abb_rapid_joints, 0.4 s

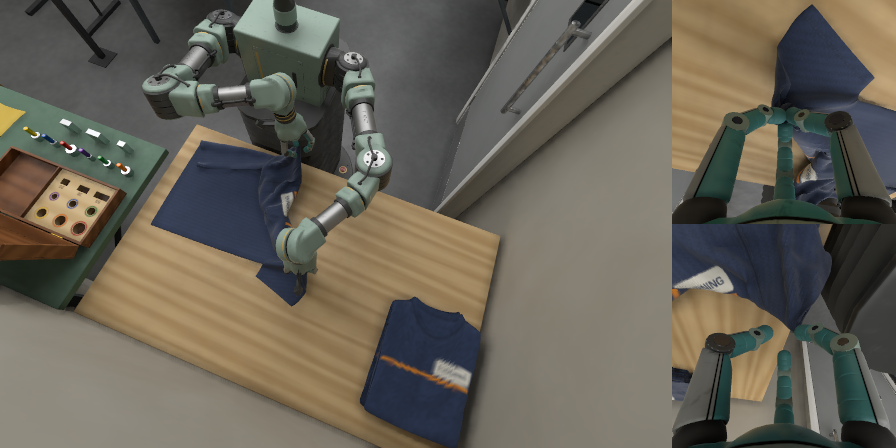R joints 105 -4 -80 113 -109 101 102, 289 137 964, 0 17 -99, -97 26 4, 30, tips 0 -23 147, 20 11 147, -20 12 146. L joints 100 33 -99 61 -117 111 -48, 624 288 898, 0 0 -100, 77 -64 0, 2, tips 0 10 143, 7 -2 142, -8 -3 142. Torso joints 255. Base. Camera 774 414 1822, -32 -8 -94, -36 93 4
T_ROB_R: MoveAbsJ [104.9,-3.8,-79.8,112.8,-109.0,101.1,102.3], vmax, fine, tool0;
T_ROB_R: g_MoveTo 29.6;
T_ROB_R: Set_thumb [0.0,-22.9,146.7];
T_ROB_R: Set_index [19.9,11.1,146.7];
T_ROB_R: Set_middle [-19.6,11.6,146.4];
T_ROB_L: MoveAbsJ [99.5,32.8,-98.5,60.8,-117.3,110.7,-48.0], vmax, fine, tool0;
T_ROB_L: g_MoveTo 1.6;
T_ROB_L: Set_thumb [0.0,10.3,142.7];
T_ROB_L: Set_index [6.7,-2.1,141.8];
T_ROB_L: Set_middle [-8.5,-3.3,142.0];
Set_torso [254.8];
Set_base [0.0,0.0,0.0];

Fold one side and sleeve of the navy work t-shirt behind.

T_ROB_R: g_MoveTo 30.0;
T_ROB_R: Set_index [20.0,11.8,146.7];
T_ROB_R: Set_middle [-19.8,11.9,146.5];
T_ROB_L: MoveAbsJ [95.9,38.6,-97.8,67.4,-118.0,106.5,-45.2], vmax, fine, tool0;
T_ROB_L: g_MoveTo 14.0;
T_ROB_L: Set_thumb [0.0,-7.7,131.3];
T_ROB_L: Set_index [-16.2,8.8,123.6];
T_ROB_L: Set_middle [16.6,9.6,122.8];
Set_base [-0.1,0.0,0.0];
